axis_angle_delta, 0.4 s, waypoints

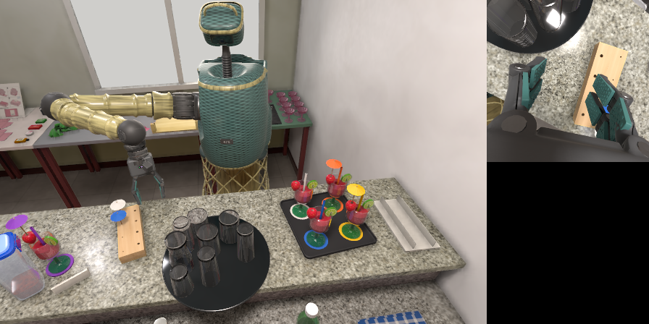R 601 -218 1271, 29 15 -94, 45 -89 -1, 70. Base. Camera 1267 190 1954, -79 -8 -61, -9 100 -2

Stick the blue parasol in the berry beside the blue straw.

position: 3.0 -13.5 -3.7; rotation: -0.23 -0.71 -0.67 0.7
base: 0.0 0.0 0.0
